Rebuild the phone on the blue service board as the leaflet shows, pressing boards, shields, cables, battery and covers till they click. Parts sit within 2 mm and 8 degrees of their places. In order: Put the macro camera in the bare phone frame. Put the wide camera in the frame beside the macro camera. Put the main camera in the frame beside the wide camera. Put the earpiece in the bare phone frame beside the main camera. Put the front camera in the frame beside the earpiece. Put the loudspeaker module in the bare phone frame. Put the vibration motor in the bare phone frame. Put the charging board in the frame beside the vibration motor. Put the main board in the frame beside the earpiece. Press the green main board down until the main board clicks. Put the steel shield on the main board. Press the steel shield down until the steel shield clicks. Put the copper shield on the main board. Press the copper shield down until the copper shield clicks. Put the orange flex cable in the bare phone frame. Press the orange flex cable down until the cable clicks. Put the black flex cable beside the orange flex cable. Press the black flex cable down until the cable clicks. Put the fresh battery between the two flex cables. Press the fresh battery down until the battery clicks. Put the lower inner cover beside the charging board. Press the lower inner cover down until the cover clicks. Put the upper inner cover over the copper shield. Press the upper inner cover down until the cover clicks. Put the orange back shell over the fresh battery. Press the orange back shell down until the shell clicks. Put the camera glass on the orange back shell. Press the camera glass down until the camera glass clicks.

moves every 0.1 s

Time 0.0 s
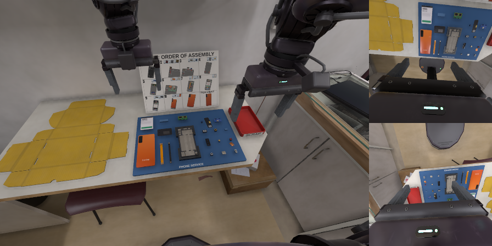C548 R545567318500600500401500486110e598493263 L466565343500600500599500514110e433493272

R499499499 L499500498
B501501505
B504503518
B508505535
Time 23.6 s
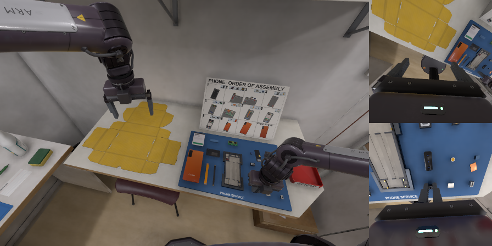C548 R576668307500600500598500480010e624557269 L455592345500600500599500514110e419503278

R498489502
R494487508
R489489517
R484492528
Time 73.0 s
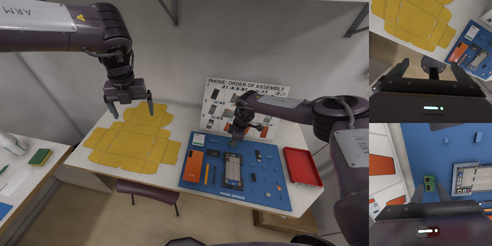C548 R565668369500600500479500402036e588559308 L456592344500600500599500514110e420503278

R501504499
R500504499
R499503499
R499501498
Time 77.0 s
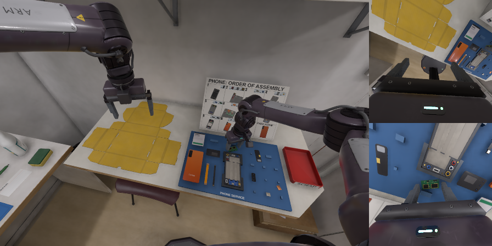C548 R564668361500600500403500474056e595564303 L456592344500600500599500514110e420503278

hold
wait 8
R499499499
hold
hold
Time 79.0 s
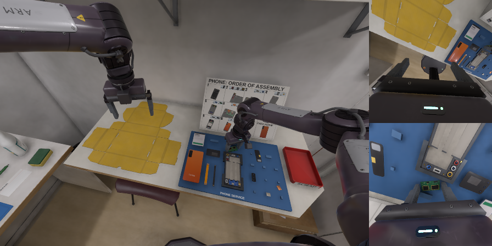C548 R564672361500600501403500474056e594565303 L456592344500600500599500514110e420503278

R499499498500500500500
hold
R499499499
hold
R499498499
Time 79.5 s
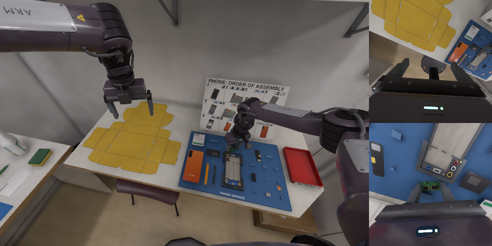C548 R564672361500600500403500474049e594565303 L456592344500600500599500514110e420503278

R499492499
R501486499
R506485498
R512488498
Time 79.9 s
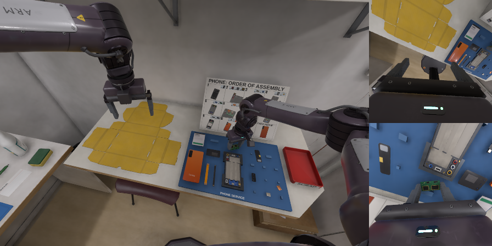C548 R566667361500600500403500474049e596563302 L456592344500600500599500514110e420503278

R524492499
R531497499
R527504498
R517510498
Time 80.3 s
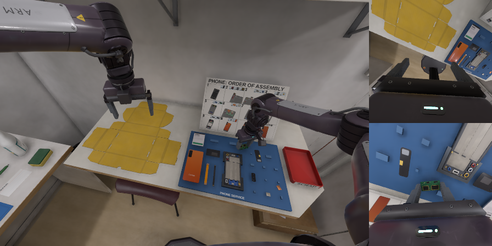C548 R577667361500600500403500474049e600562300 L456592344500600500599500514110e419503278

R507511499e493502505
R501510499e492502505
R498506499e493505505
R499503498500500500509
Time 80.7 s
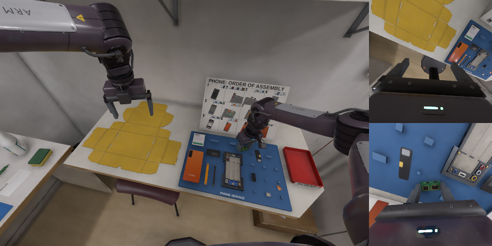C548 R578671362500600500403500474049e599563300 L455592344500600500599500514110e420503278

R500500498
hold
hold
hold
hold
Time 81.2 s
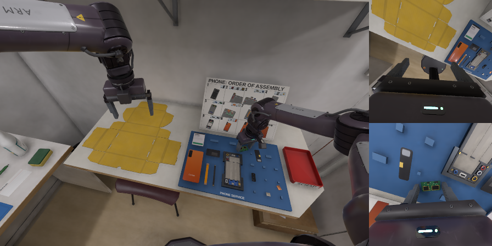C548 R578672361500600500403500474058e599563300 L456592344500600500599500514110e419503278

R499494499
R499489499
R499485499500495499500
R499483498500488499478
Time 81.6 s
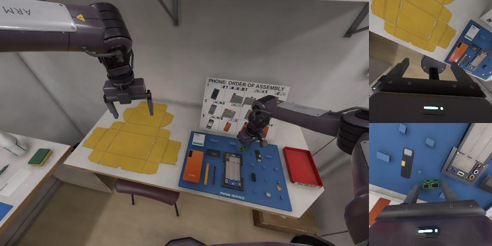C548 R578668362500600500404500471058e600562300 L456592344500600500599500514110e419503278

R499485498500479500500
R499489498500472500500
R499494498500466500500
R499498499500463500500
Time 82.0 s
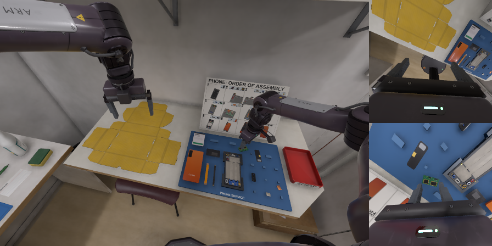C548 R578663361500600500424500435036e601558299 L456592344500600500599500514110e419503278

R498499499500462500500
R498499499500462500500e493493505
R499499498500462500500
R499499499501462500500
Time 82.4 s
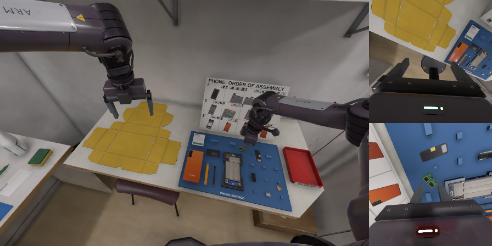C548 R578664361500600500473500404036e600555301 L456592344500600500599500514110e419503278

R498501498501464500500
R498504498500468500500
R499509498500476499500
R499511499500485500500
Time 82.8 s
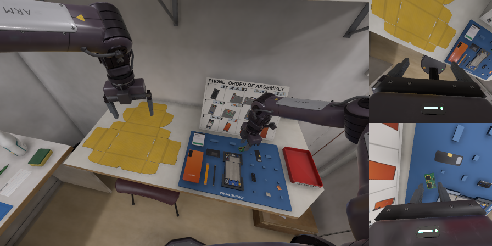C548 R577666361500600500520500402036e598555302 L456592344500600500599500514110e419503278

R500508498500493500500
hold
hold
R499498499
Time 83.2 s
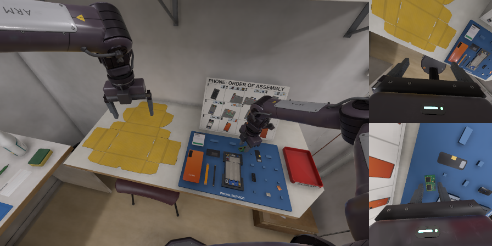C548 R578668361500600500526500403036e598555302 L456592344500600500599500514110e419503278

hold
hold
hold
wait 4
R499503498
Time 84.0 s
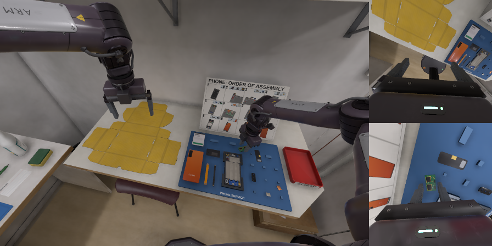C548 R578668361500600500526500403036e598556302 L456592344500600500599500514110e419503278

R499508498500499500500
R499507498
R499504499
hold
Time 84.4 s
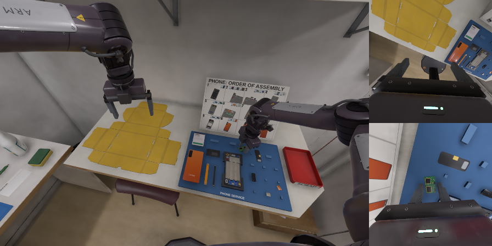C548 R578672361500600500527500404036e597557303 L456592344500600500599500514110e419503278

hold
R499498498500500500489
hold
hold
hold
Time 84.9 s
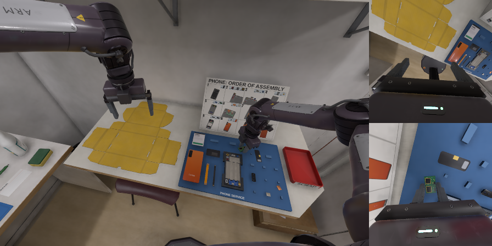C548 R577671361500600500527500404028e597557303 L456592344500600500599500514110e419503278

hold
hold
hold
R500493499
R499488499
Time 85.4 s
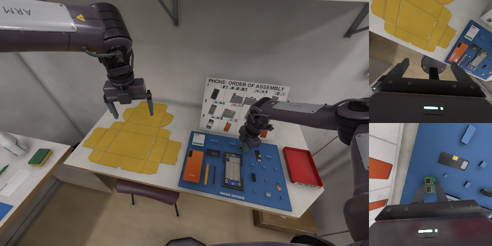C548 R578670361500600500527500404027e597557303 L456592344500600500599500514110e419503278

R499490499
hold
hold
hold
R493491491500506500500
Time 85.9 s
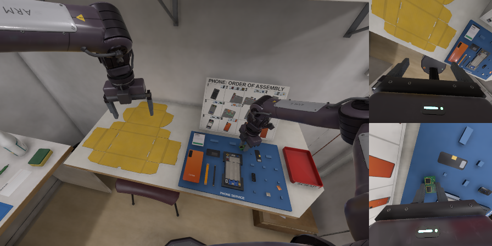C548 R578668361500600500527500404027e598556302 L456592344500600500599500514110e419503278

R484485482500513500500
R472489470500522499500
R464497461500529499500
R469505466500526500500e503506497
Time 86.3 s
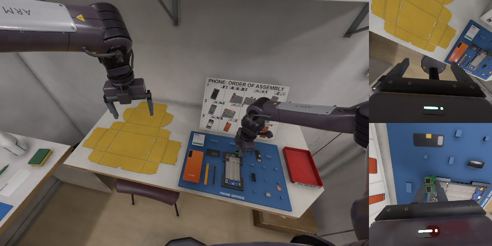C548 R567665350500600500495500400027e603555298 L456592344500600500599500514110e419503278

R480510479500517500500
R490508490500508500500
hold
R500499499
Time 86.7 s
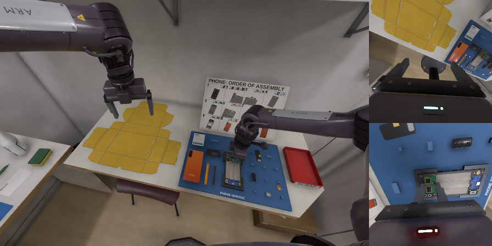C548 R561668344500600500479500402027e603557298 L456592344500600500599500514110e420503278

hold
hold
hold
hold
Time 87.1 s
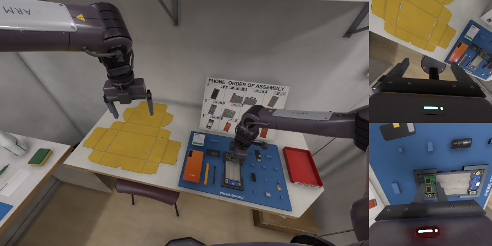C548 R561668344500600500480500402027e603557298 L456592344500600500599500514110e420503278

hold
hold
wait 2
R499500499500500501500
R499501499
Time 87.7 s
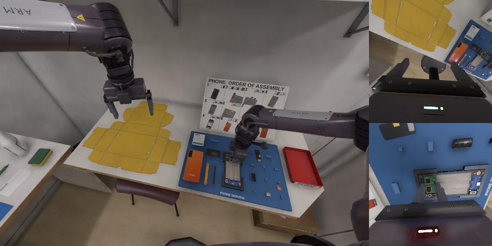C548 R561668344499600500480500402027e603557298 L456592344500600500599500514110e420503278

R499501499500501500505
hold
hold
hold
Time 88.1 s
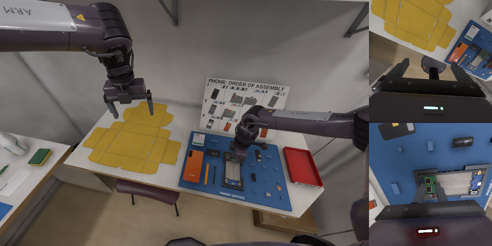C548 R561668344499600500479500402028e603557298 L456592344500600500599500514110e420503278

hold
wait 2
R500498499
R500496499500500499468
hold
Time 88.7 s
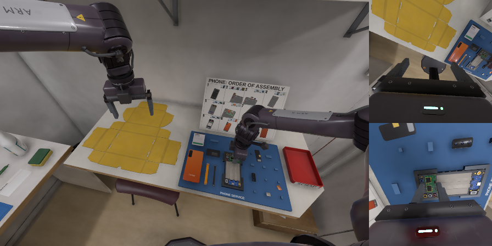C548 R562668344500600500479500402032e603557298 L456592344500600500599500514110e420503278

hold
hold
hold
hold
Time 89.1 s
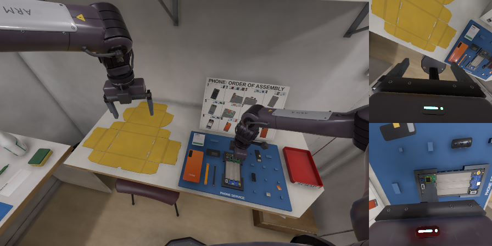C548 R561668344500600500479500402000e603557298 L456592344500600500599500514110e420503278

hold
R501501498
R502503498
R502505498
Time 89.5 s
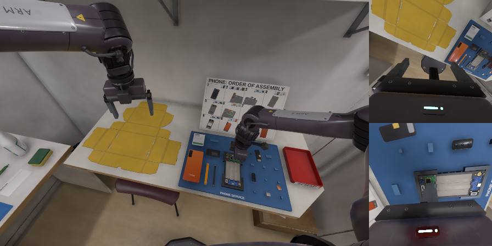C548 R562669344500600500479500402000e603557298 L456592344500600500599500514110e420503278

R500507498
R500511498
R500515498
R500516498
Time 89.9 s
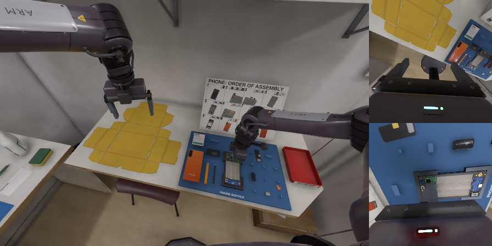C547 R563669346500600501479501402000e603558300 L456592345500600500599500514110e420503280

hold
hold
hold
R500503498
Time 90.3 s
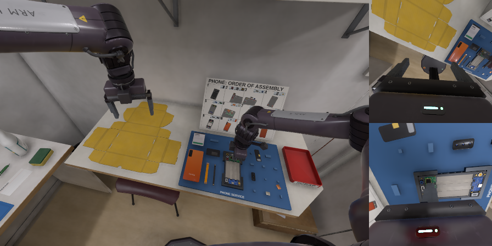C547 R563669346500600501479501402000e603558300 L456592346500600500599500514110e421503280

R501491497
R503486493500505500500
R506484487500512500524
R511488477500520500500e515495486
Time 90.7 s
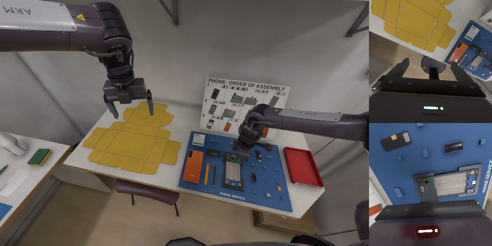C548 R564664340500600500467500406000e607556294 L456592344500600500599500514110e420503277

R516492471501529500500e521496478
R521497467500535500500e522501474
R523500465499537500500e522501471
R522500466500537500500e521500469
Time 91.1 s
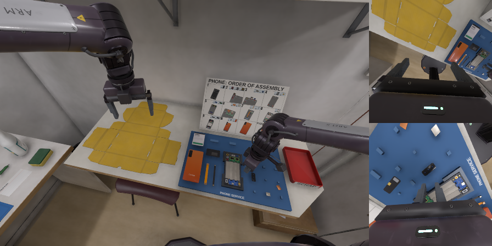C548 R574664327500600500423500436024e617556283 L456592345500600500599500514110e419503278

R522500465500538500500e519498468
R522499463500538500500
R521499464500538500500
R520502466500536500500
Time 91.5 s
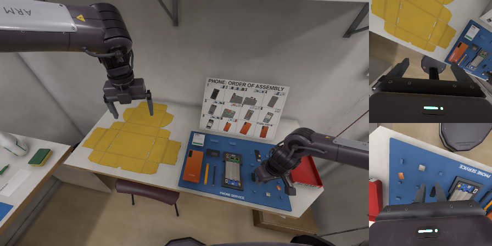C548 R584664312500600500401500489024e625555267 L455592345500600500599500514110e419503278

R519504470500532500500
R514508478500523500500
R508510486499514500500
R503506493499507500500
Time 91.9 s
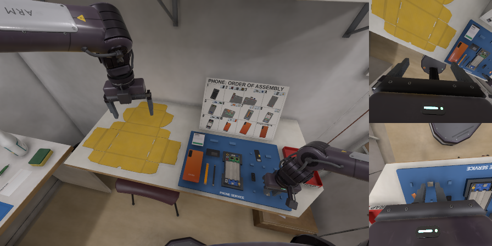C548 R590667304500600499402500520024e628554257 L455592345500600500599500514110e419503279

hold
hold
hold
hold
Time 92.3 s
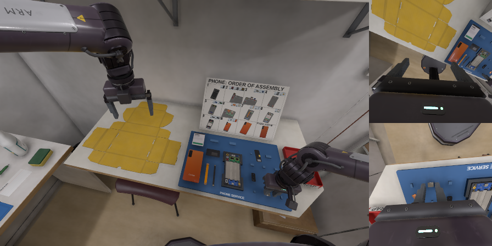C548 R590667303500600499402500521024e628554257 L455592345500600500599500514110e419503279

hold
hold
R499503500501500499500
R499506500
R499505499
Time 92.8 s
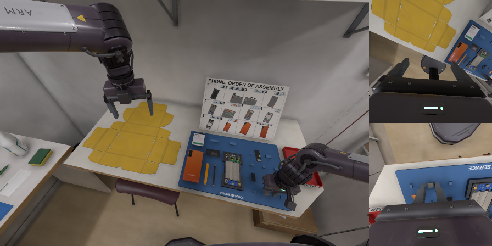C548 R590669303501600500402501521024e628554258 L455592345500600500599500514110e419503279

R499503499
hold
hold
R499499498500501500489
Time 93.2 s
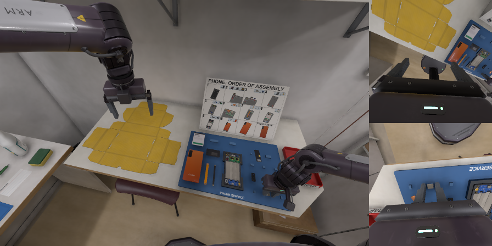C548 R589670303501600500402501520024e628554259 L455592345500600500599500514110e419503279

hold
hold
hold
hold
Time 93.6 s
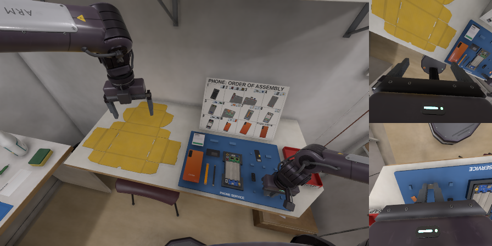C548 R589670303501600500402501521015e628554259 L455592345500600500599500514110e419503279

hold
R500498499
R500495499
R499491500
R495487505
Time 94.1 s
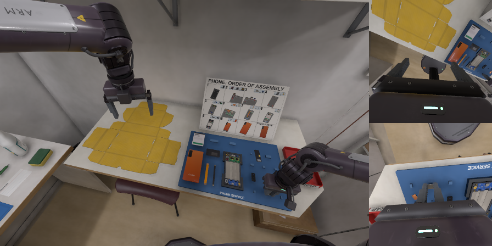C548 R589667304501600500402501521015e628554257 L455592345500600500599500514110e419503279

R491486512
R486489523
R481492532
R476495539
